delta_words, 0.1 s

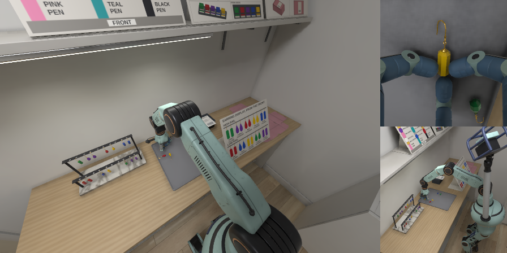R -187 733 548, 0 100 0, -1 0 100, 13, tips 0 -15 131, 12 8 132, -12 7 131. Base. Camera 739, 0 70 72, 100 0 0

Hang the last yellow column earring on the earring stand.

R right 0 close 3t500501500i498499499m501499500 B500500500
